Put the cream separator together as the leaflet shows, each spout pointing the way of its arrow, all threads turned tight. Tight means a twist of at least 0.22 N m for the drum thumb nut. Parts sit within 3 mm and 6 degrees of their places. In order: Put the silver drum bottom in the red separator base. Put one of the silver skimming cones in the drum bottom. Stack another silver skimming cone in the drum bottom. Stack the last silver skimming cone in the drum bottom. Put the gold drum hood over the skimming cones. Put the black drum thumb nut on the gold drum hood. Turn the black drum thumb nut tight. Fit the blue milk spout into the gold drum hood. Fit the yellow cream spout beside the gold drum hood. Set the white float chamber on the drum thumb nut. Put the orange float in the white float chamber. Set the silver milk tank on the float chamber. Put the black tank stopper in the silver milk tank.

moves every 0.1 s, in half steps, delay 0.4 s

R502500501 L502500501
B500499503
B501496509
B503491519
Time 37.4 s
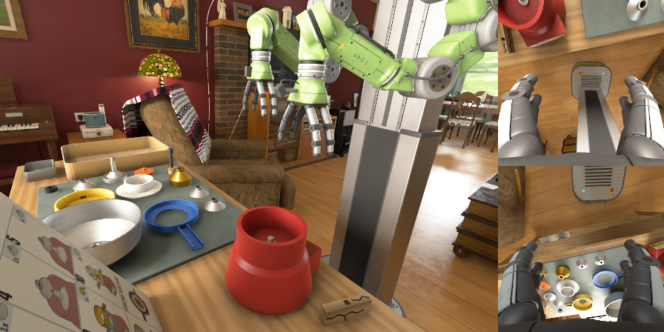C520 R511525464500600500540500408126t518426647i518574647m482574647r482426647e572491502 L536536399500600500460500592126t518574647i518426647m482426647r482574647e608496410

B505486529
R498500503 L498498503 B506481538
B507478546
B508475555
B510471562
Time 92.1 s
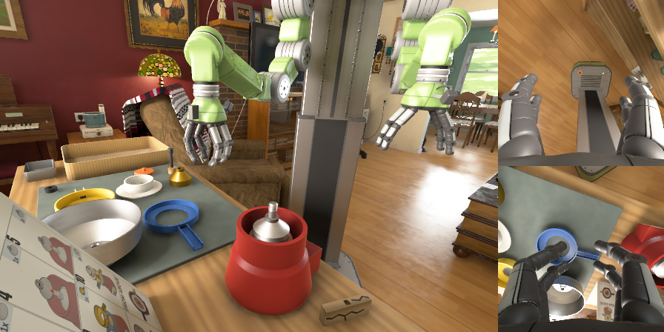C520 R473550407501600499578499438041t518472646i518528646m482528646r482472647e521508465 L605536399500600500401500514126t518574647i518426647m482426647r482574647e633497467

R432520611503526502500
R434522612503524499500
R435522606502522501500
R441526598502516501500
R452532581502510501500
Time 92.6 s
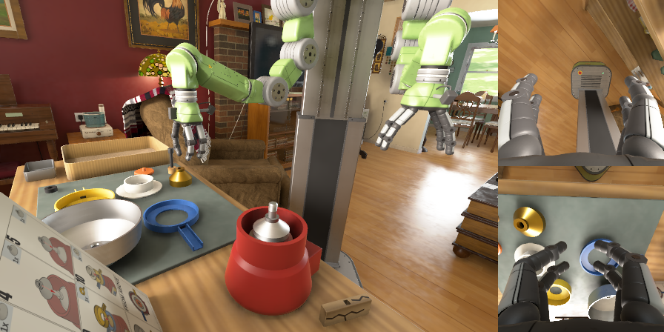C520 R455556435500600499560499420041t518472646i518528646m482528646r482472647e519511473 L605536399500600500401500514126t518574647i518426647m482426647r482574647e633497467

R470542552
R487544527
R495532511
R501516503
R502506501
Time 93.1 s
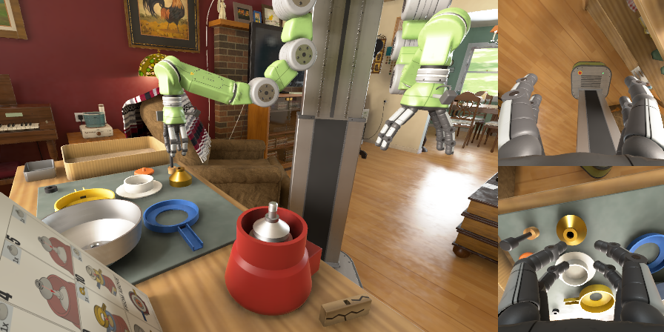C520 R439563460501600499547499412041t518472646i518528646m482528646r482472647e513512477 L605536399500600500401500514126t518574647i518426647m482426647r482574647e633497467

hold
hold
R503522499
R501544498t500502500i500497500m500497500r500503500
R500546500t500504500i500495500m500495500r500505500
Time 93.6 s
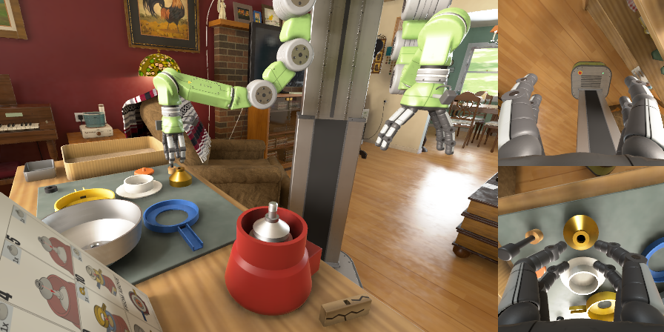C520 R438570462500600500547500412041t518472646i518528646m482528646r482472647e513513477 L605536399500600500401500514126t518574647i518426647m482426647r482574647e633497467

R502536501t500504500r500505500
R502520501501502503500t500504500i500495500m500495500r500505500
Rt500504500i500495500m500495500r500505500
Rt500504500i500495500m500495500r500505500
Rt500499500i500501500m500495500r500505500
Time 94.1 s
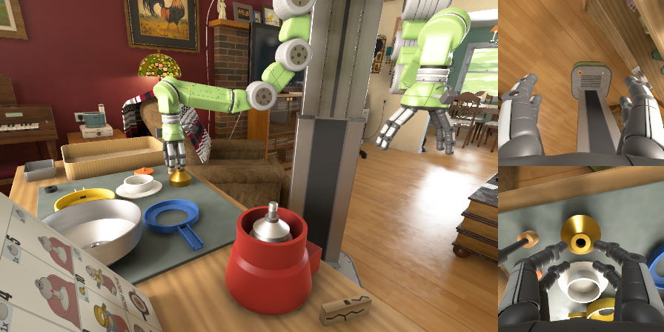C520 R438578462501600500547500412035t518474646i518525646m482525646r482475647e513515477 L605536399500600500401500514126t518574647i518426647m482426647r482574647e633497467

Ri500501500m500495500r500505500
Rm500495500r500505500
Rm500495500r500505500
Rm500495500r500505500
Rm500495500r500506500
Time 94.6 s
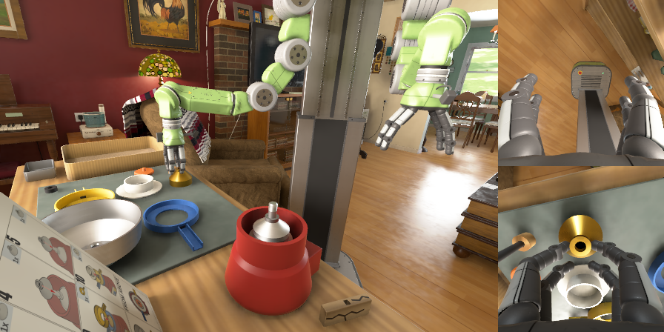C520 R438580462500600500546500411031t518476647i518523647m482517646r482483647e513516477 L605536399500600500401500514126t518574647i518426647m482426647r482574647e633497467

Rm500495500r500506500
Rm500495500r500506500
Rm500495500r500505500
Rt500501500i500497499m500499499r500502499
Rt500508498i500488496m500490495r500511494
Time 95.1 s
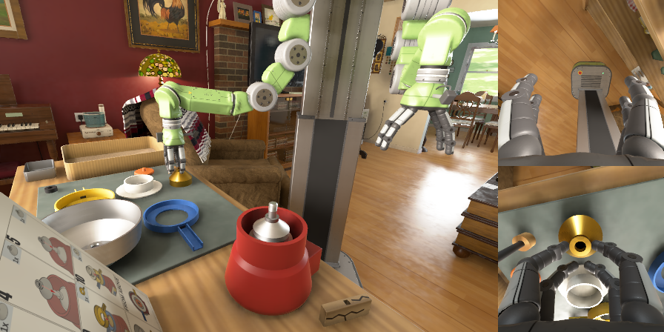C520 R438580462500600500546500411032t518476646i518523647m482511647r482490647e513516477 L605536399500600500401500514126t518574647i518426647m482426647r482574647e633497467

Rt500502500i500497500m500497500r500503499
Rt500502499i500496499m500496498r500505498
Rt500509497i500487496m500487494r500514494
Rt500515495i500477491m500478488r500523488
R503494499t500517494i500476490m500477487r500524486
R506476494t500517494i500476490m500476487r500524486
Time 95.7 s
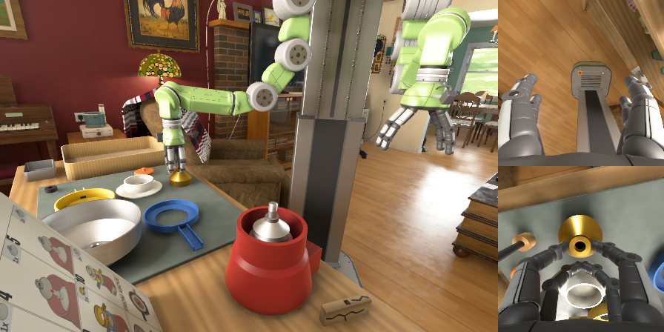C520 R438580462500600500546500411029t518477646i518521647m482507646r482494647e513516477 L605536399500600500401500514126t518574647i518426647m482426647r482574647e633497467

R513454484500498500500
R528448461500494500500
R546450434500490500500i500476490
R556454415500486500500
R561456406499482497500
R562456405499478497500
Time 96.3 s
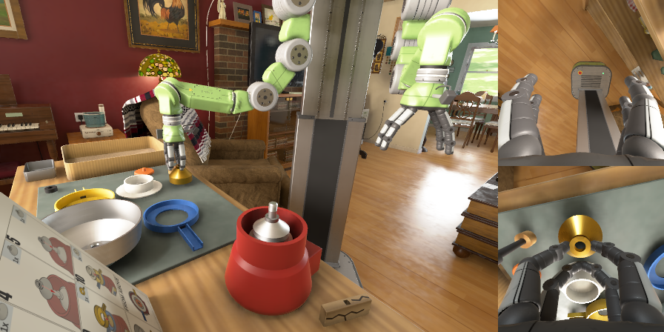C520 R439574459499600500547501412026t518478646i518520646m482506646r482496646e515515477 L604536399500600500401500514126t518574647i518426647m482426647r482574647e633497467

R561456404498476499500
R564456403498474499500
R564456403498474499500
R565456404498474499500
R565456404499474497500
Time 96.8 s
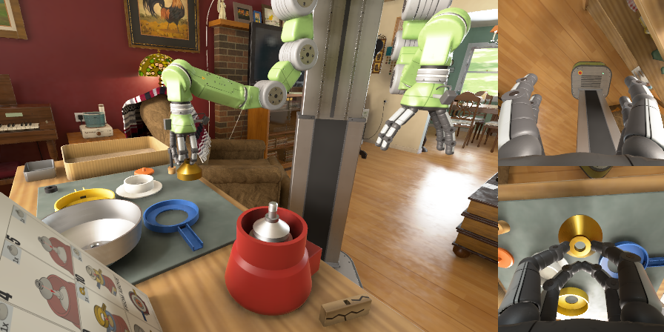C520 R454562435499600501561501421026t518478646i518520646m482506646r482496646e521513472 L605536399500600500401500514126t518574647i518426647m482426647r482574647e633497467

R564456406499474497500
R562454405498472499500
R562454405498472499500
R564454406498472499500
R564456406500474500500
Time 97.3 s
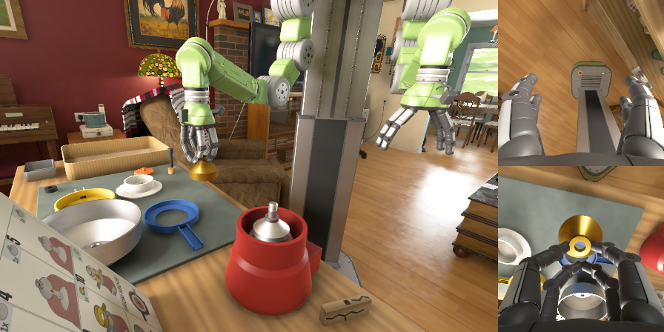C520 R471550409500600501578501438026t518478646i518520646m482506646r482496646e520508463 L605536399500600500401500514126t518574647i518426647m482426647r482574647e633497467

R564456406498474499500
R564454406498476499500
R566454407498476499500
R564458406498478499500
R563466407498480499500
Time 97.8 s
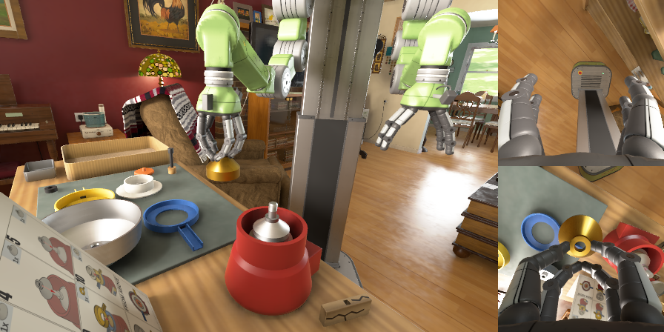C520 R488539382499600501591501459026t518478646i518520646m482506646r482496646e520499446 L605536399500600500401500514126t518574647i518426647m482426647r482574647e633497467

R560488412498484499500e516460432 Le499502497
R554512421497488501500
R537536443497494501500
R521550468
R508558488
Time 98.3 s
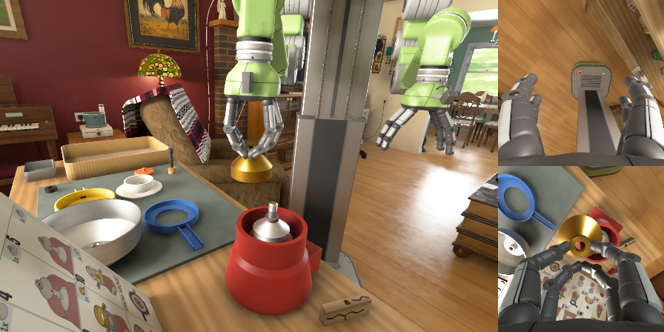C520 R507530354500600501598500480026t518478646i518520646m482506646r482496646e523488426 L605536399500600500401500515126t518574647i518426647m482426647r482574647e633497467

R500556500
R497542505
R498524503
R499510502
hold
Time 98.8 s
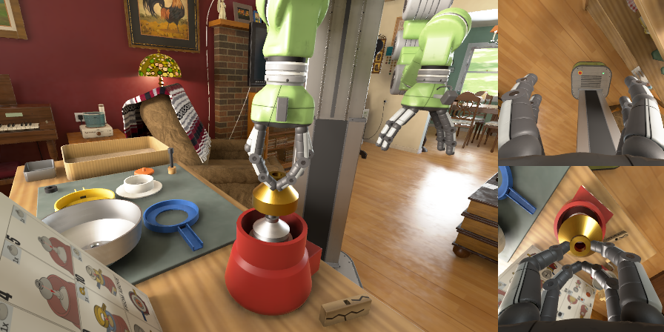C520 R513543345500600501599500483026t518478646i518520646m482506646r482496646e526490421 L605536399500600500401500514126t518574647i518426647m482426647r482574647e633497467

hold
hold
hold
hold
R499498504
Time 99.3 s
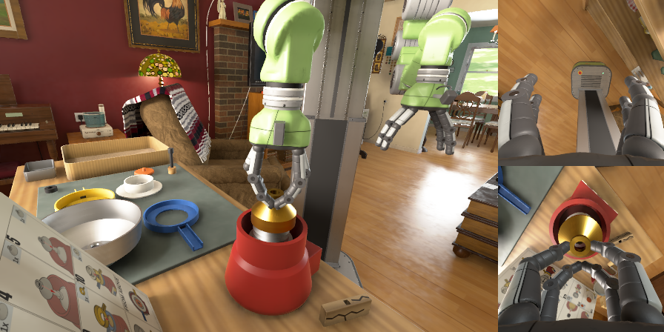C520 R513546345500600500599500483026t518478646i518520646m482506646r482496646e526491421 L605536399500600500401500514126t518574647i518426647m482426647r482574647e633497467

hold
hold
R501496503
hold
hold
R501512503
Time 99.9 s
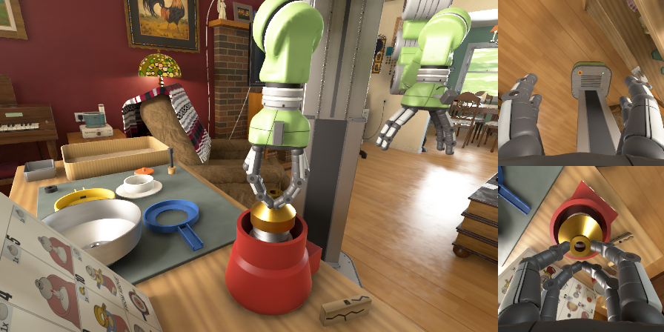C520 R513547345500600500599500483026t518478646i518520646m482506646r482496646e526492421 L605536399500600500401500514126t518574647i518426647m482426647r482574647e633497467

R501526503
R499532502
R500530500t500513496i500482493m500482491r500518490
R501524503t500504498i500494498m500494497r500507497
R502516504t500499500i500501500m500501500r500499500
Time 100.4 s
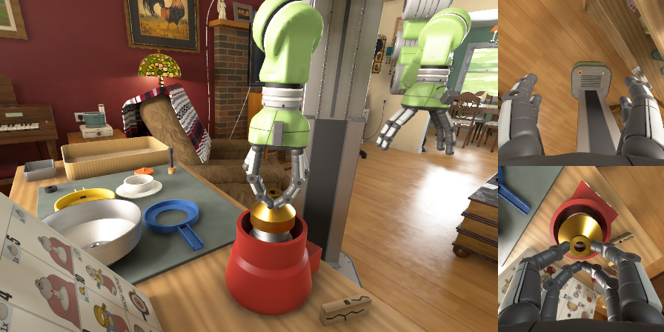C520 R513549346500600500599500483026t518478646i518520646m482506646r482496646e526492422 L605536399500600500401500514126t518574647i518426647m482426647r482574647e633497467

R501506503t500499500i500501500m500501500r500499500
R501500503t500499500i500502500m500501500r500498500
Rt500498500i500502500m500502500r500498500
Rt500494500i500505500m500507500r500493500
Rt500491500i500508500m500516500r500484500
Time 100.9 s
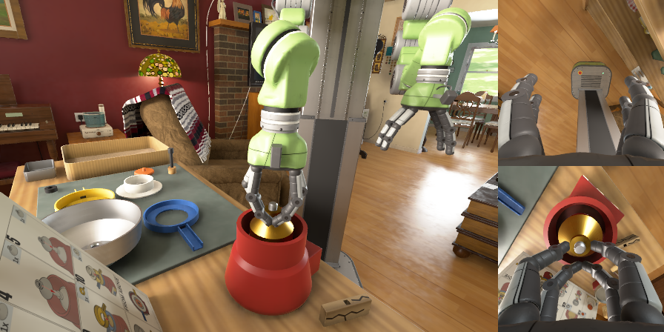C520 R513555345500600500599500483029t518477646i518522646m482508646r482494647e526494422 L605536399500600500401500514126t518574647i518426647m482426647r482574647e633497467

Rt500494500i500506500m500518500r500481500
Rt500498500i500502500r500485500
R501494503t500502500i500499500
R501470503t500504500
R498444503
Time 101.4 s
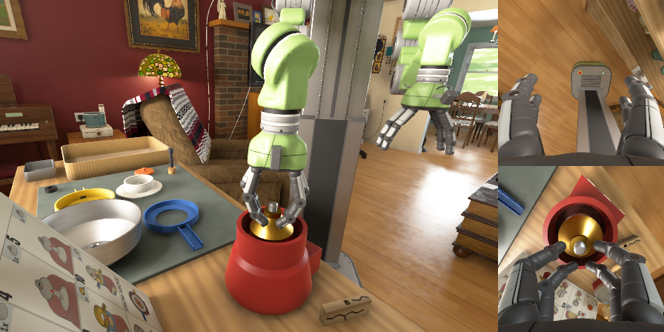C520 R513555345500600500599500483046t518468646i518529647m482523647r482478647e526494422 L605536399500600500401500514126t518574647i518426647m482426647r482574647e633497467

R488436511
R470444524t500502500i500498500m500498500r500502500
R444460542t500505500i500495500m500495500r500505500
R419472557
R407482568t500503499i500495499m500495499r500506499
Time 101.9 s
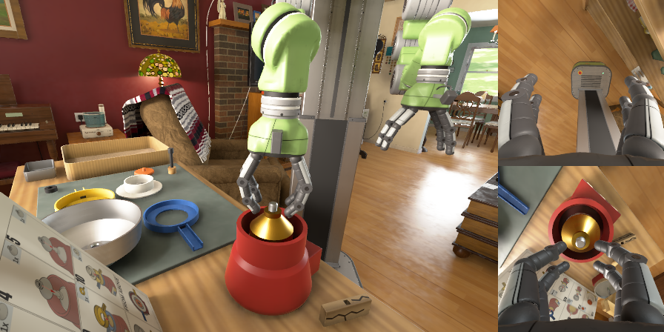C520 R511546346500600500599500483041t518472646i518528647m482528647r482472647e525492422 L605536399500600500401500514126t518574647i518426647m482426647r482574647e633497467

R401484571t500501500i500499500m500499500r500501500
R400486573t500505499i500493498m500493498r500507498
R400486573t500500501i500500501m500500501r500499501
R400488573
R401488571502498501500i500503501m500503501r500496501
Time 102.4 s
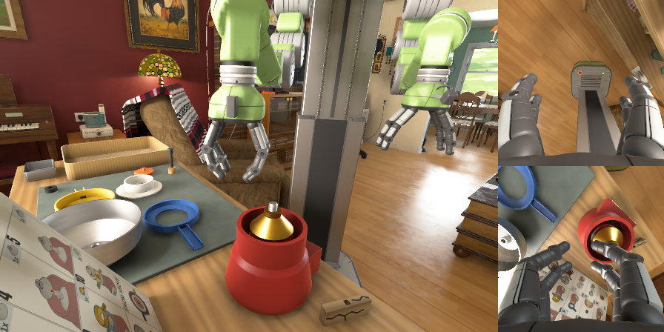C520 R488538363500600499599500483030t518477646i518523646m482523646r482478646e517494432 L605536399500600500401500514126t518574647i518426647m482426647r482574647e633497467

R401486574r500498500
R402486572
R410488568
R418488559
R435488548
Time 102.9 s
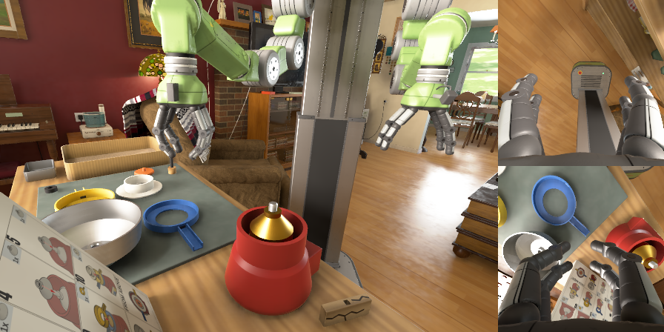C520 R460535382500600500599500484030t518477647i518523647m482523647r482477647e506493441 L605536399500600500401500514126t518574647i518426647m482426647r482574647e633497467

R451490538
R474494521
hold
R503498502
R503498502500500500500
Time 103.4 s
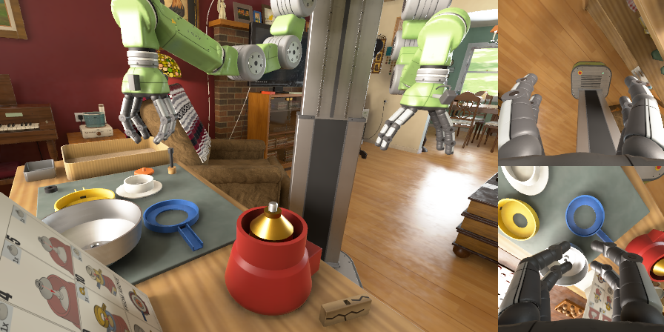C520 R442533395500600500599500484030t518477647i518523647m482523647r482477647e497490446 L604536399500600500401500514126t518574647i518426647m482426647r482574647e633497467

R503498502
B500496500
B499486500
B498475500
B498465500
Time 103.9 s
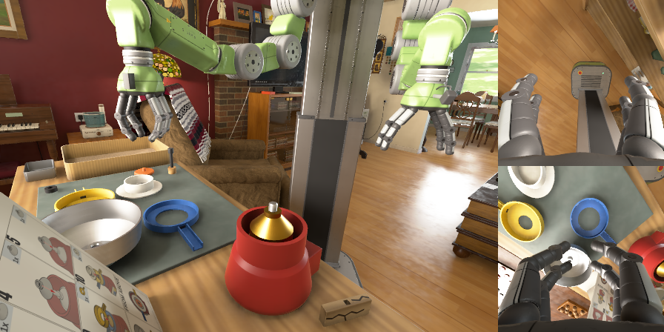C520 R441533395500600500599500484030t518477647i518523647m482523647r482477647e496489446 L605536399500600500401500514126t518574647i518426647m482426647r482574647e633497467

B498456499
B498450499
B497447500
B497446500
B497447500
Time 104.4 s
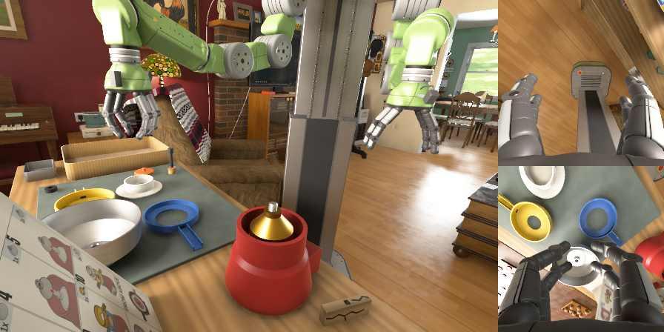C520 R428532398500600500599500484030t518477647i518523647m482523647r482477647e482489449 L591536402499600500401499515126t518574647i518426647m482426647r482574647e619497470

B498451499
B498457499
B499465500
B499474500
B499484500
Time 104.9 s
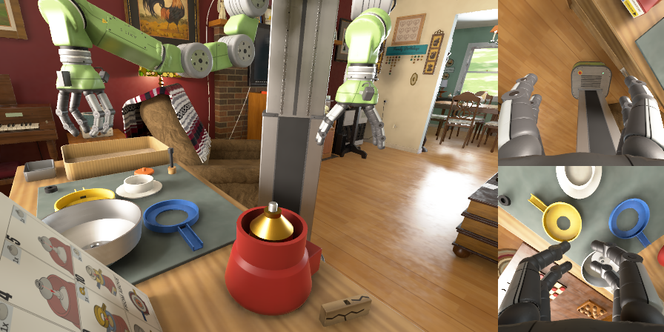C520 R399533404500600500599500484030t518477647i518523647m482523647r482477647e454489455 L562536408500600500401500515126t518574647i518426647m482426647r482574647e591497475

hold
hold
hold
hold
hold
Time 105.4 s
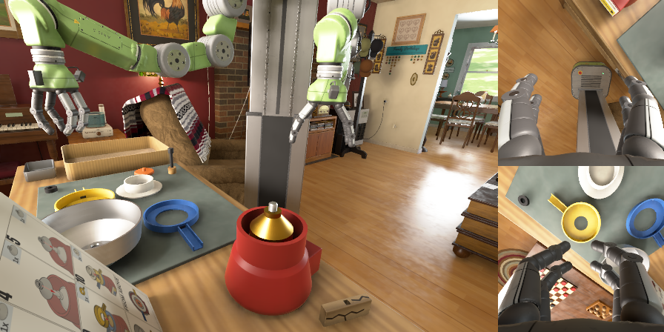C520 R387533407500600500599500484030t518477647i518523647m482523647r482477647e442489457 L550536410500600500401500515126t518574647i518426647m482426647r482574647e579498478

hold
hold
hold
hold
hold
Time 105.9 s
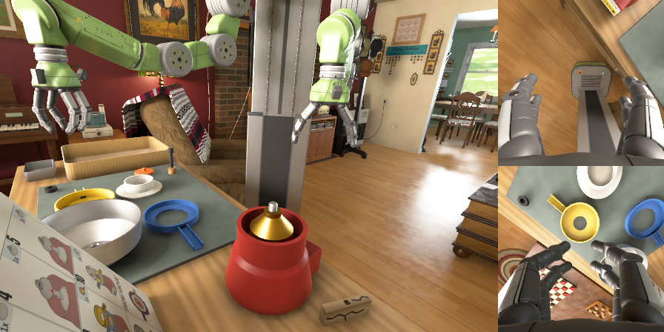C520 R387533406500600500599500484030t518477647i518523647m482523647r482477647e442489457 L550536410500600500401500515126t518574647i518426647m482426647r482574647e579497477

R503498502
R501506503e498508499 L501508503e499508497
R499518502e498520499 L499520502e499520497
R502530501e498532499 L502530501e499532497
R502540501e500540500 L502540501e500540500
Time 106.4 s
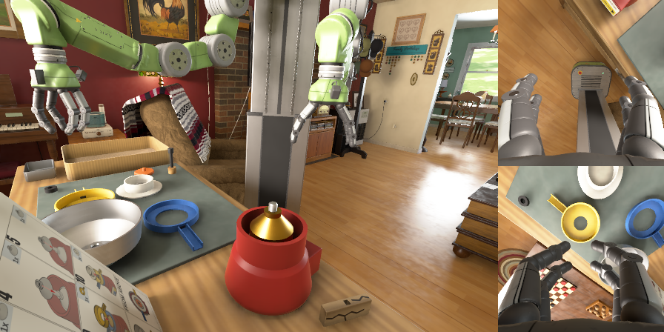C520 R387533407500600500599500484030t518477647i518523647m482523647r482477647e442489457 L550536410500600500401500515126t518574647i518426647m482426647r482574647e579497477

R503550502e500548500 L503550502e500548500
R503550502e500550500 L503554502e500552500
R503548502e500548500 L502550501e498550499
R502542501e500544500 L502542501e499544497
R502540501e498542499 L502540501e498542499
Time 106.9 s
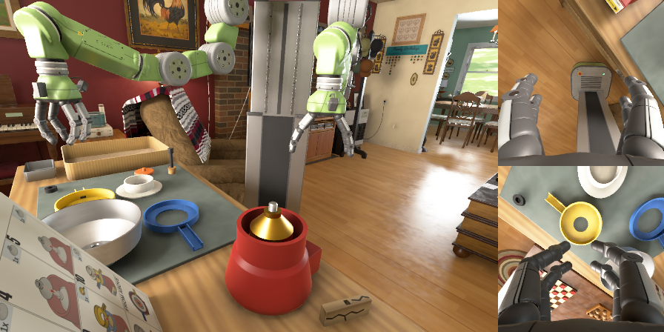C520 R387544407500600500599500483030t518477647i518523647m482523647r482477647e442499457 L550547410500600500401500515126t518574647i518426647m482426647r482574647e579507477

R502538501e498542499 L503540502e500542500
R503540502e500542500 L503542502e500542500
R503540502e500542500 L502542501e498542499
R502538501e498540499 L502540501e499542497
R502540501e498542499 L501542503e498542499
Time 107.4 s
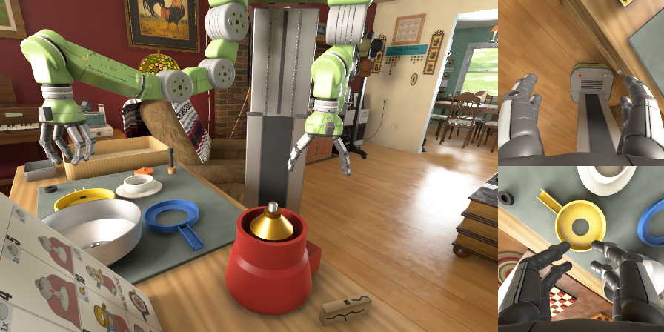C520 R387556407500600500599500484030t518477647i518523647m482523647r482477647e442511457 L550559410500600500401500515126t518574647i518426647m482426647r482574647e579519477

R502540501e500542500 L502542501e500542500
R503538502e500542500 L502540501e498540499
R503536502e500540500 L503538502e498540499
R501536503e498540499 L503538502e500540500
R501530503e498536499 L502532501e499536497
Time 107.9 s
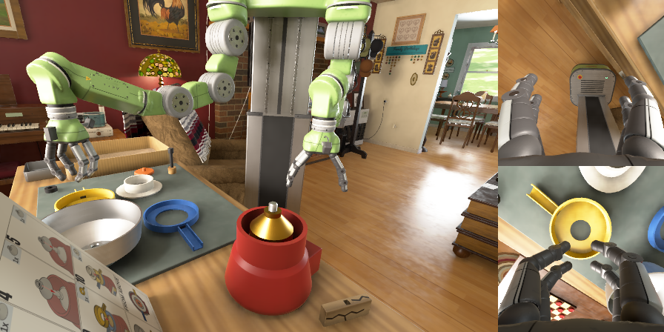C520 R387567406500600500599500484030t518477647i518523647m482523647r482477647e442522457 L550570410500600500401500515126t518574647i518426647m482426647r482574647e579531477

R502520501e498528496 L502520501e498526496
Re498514496 L502508501
hold
hold
hold
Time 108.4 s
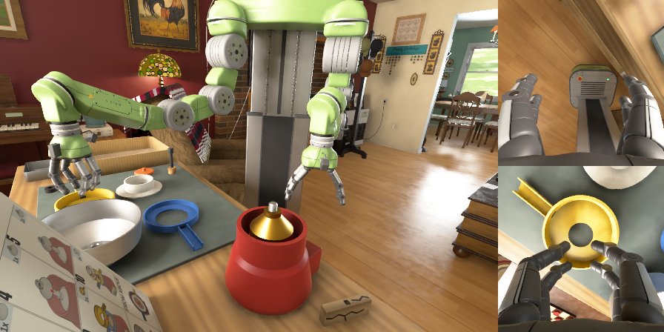C520 R387576407500600500599500484030t518477647i518523647m482523647r482477647e442532457 L550578410500600500401500515126t518574647i518426647m482426647r482574647e579540477

hold
R475492520
R448486540
R426484554
R412484564
R406484567
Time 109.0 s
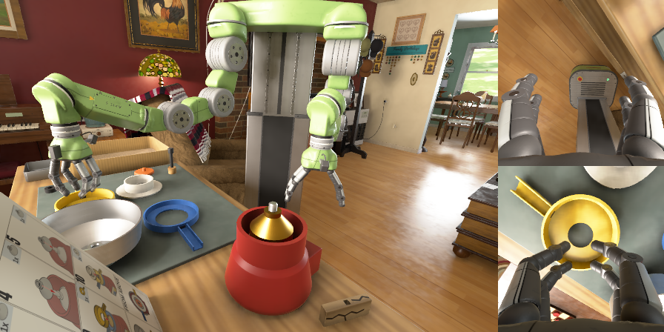C520 R387576407500600500599500484030t518477647i518523647m482523647r482477647e441532457 L550579410500600500401500515126t518574647i518426647m482426647r482574647e579541477

R405484569
R407486568
R408490567
R417504561
R431520550
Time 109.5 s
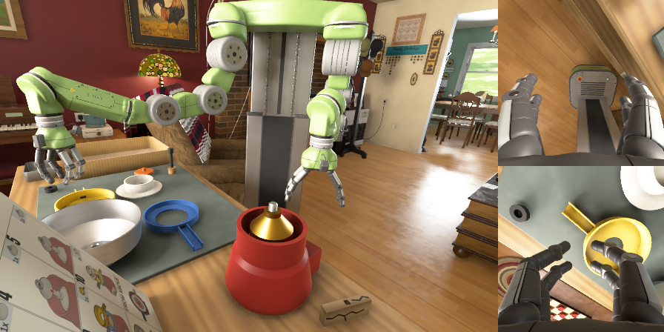C520 R364572422501600500599499484030t518477647i518523647m482523647r482477647e426524462 L550579410500600500401500515126t518574647i518426647m482426647r482574647e579541477

R455536533
R477540516
R494534506
R502520501
R504508501
